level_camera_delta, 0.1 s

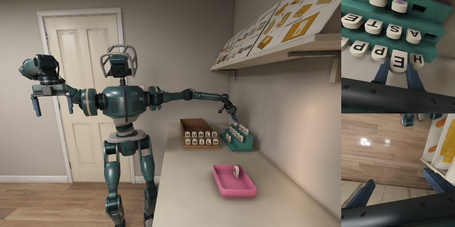R -509 128 663, 0 100 0, 95 0 32, 110. L 525 339 1228, 47 88 -1, 3 0 100, 35. Base. Camera 1315, -1 21 98, 100 2 0

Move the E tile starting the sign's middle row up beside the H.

R500500500 L519511500500500500490 B500500500
